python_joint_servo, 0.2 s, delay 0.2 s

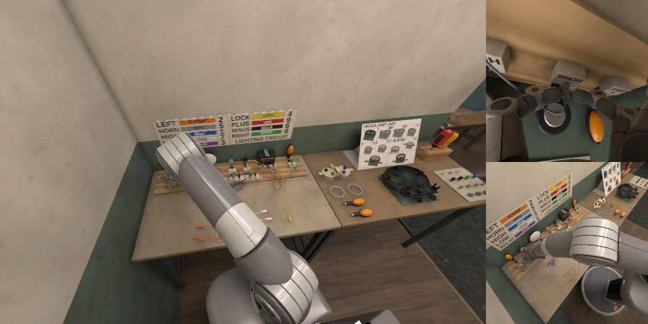R joints -23 60 -15 88 -49 -8 -22, 822 145 53, 62 8 -78, -12 99 1, 17, tips 0 -21 157, 30 123 158, 0 19 160, -30 122 159. Torso joints 867. Base. Camera 14 123 889, 64 -29 -71, -41 -91 0
arm.servo_j([-0.396, 1.039, -0.267, 1.529, -0.856, -0.145, -0.391])
arm.gripper.move(0.017)
arm.move_thumb(0.000, -0.021, 0.157)
arm.move_index(0.030, 0.123, 0.158)
arm.move_middle(0.000, 0.019, 0.160)
arm.move_ring(-0.030, 0.122, 0.159)
torso.move(0.867)
base.move(0.000, 0.000, 0.000)

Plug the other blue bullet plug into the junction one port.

arm.servo_j([-0.408, 0.991, -0.274, 1.590, -0.853, -0.146, -0.394])
arm.move_index(0.030, 0.124, 0.157)
arm.move_middle(0.000, 0.020, 0.160)
arm.move_ring(-0.030, 0.126, 0.156)
